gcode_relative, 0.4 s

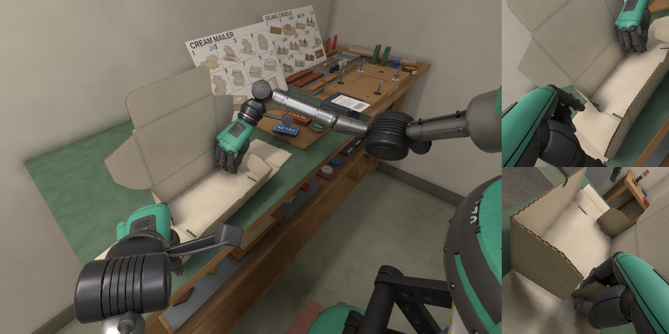R 580 -97 18, 14 6 -99, 4 100 6, 0, tips 17 41 123, 20 55 125, 4 52 126, -12 52 121, -26 50 109. L 476 185 92, 18 -17 -97, -85 47 -24, 57, tips 15 3 126, 15 -96 127, 6 -44 73, -10 -40 65, -22 -39 59. Base. Camera 213 290 477, 47 -60 -65, -79 -61 -1

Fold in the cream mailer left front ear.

T2 G91 G1 X-44.4 Y29.9 Z-12.0 A2.4 B-2.5 C-20.0 S53.2
T2 M100 (thumb) 0.2 -2.4 0.8
T2 M100 (index) 0.1 3.7 0.4
T2 M100 (middle) 0.0 1.0 0.4
T2 M100 (ring) 1.1 0.1 0.1
T2 M100 (little) -0.5 1.0 -0.3
